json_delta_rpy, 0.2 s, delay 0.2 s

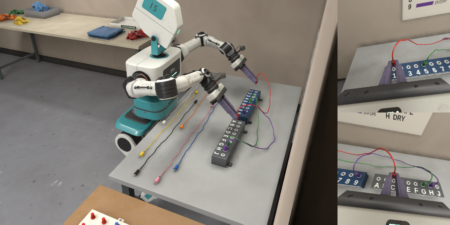R 531 -85 128, 71 0 -70, 1 -100 0, 13. L 527 352 133, 75 0 -66, 0 -100 0, 13. Base. Camera 817 -1352 923, -39 76 -52, 89 45 -2

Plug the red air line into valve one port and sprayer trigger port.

{"right": {"position": {"x": 1.4, "y": -0.7, "z": -7.8}, "grip": 0.05}, "left": {"position": {"x": 1.3, "y": 0.1, "z": -7.8}, "grip": 0.00}}
